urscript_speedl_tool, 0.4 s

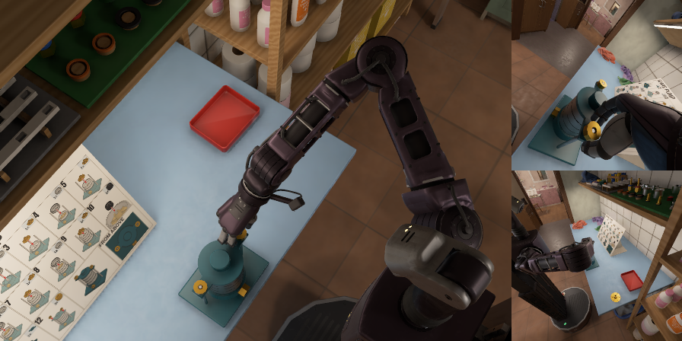R -26 1132 365, 0 100 1, -72 1 -69, 33, tips 13 16 105, 20 62 106, 5 62 105, -8 33 54, -18 34 48. Base. Camera 1305, 1 91 41, 100 -1 0

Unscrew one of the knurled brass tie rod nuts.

speedl(in_tool([-0.001, -0.001, 0.000, 0.01, 0.01, 1.41]), a=5)
rq_move(151)
set_thumb([0.000, 0.000, 0.000])
set_index([0.000, 0.000, 0.000])
set_middle([0.000, 0.000, 0.000])
set_ring([0.000, 0.000, 0.000])
set_little([0.000, 0.000, 0.002])
set_base([0.000, 0.000, 0.000])
